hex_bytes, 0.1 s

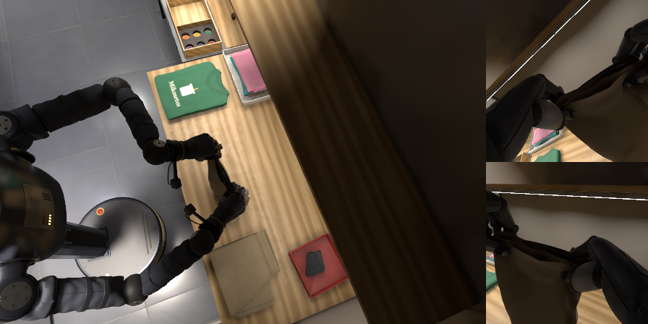R 28 959 225, 1 71 70, 85 -38 36, 0, tips 14 44 122, 22 56 125, 3 57 125, -12 51 121, -27 53 109. L -31 925 326, 32 94 13, -89 35 -31, 0, tips 18 -42 123, 20 -58 126, 3 -53 125, -13 -49 122, -27 -51 109. Base. Camera 2136, 7 95 32, 100 -7 0

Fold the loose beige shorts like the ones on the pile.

83B7C283D7F37E6805FFF8008008008008008008008008008008008008008008007B784081F7F5814806FFF800800800800800800800800800800800800800800800800800800
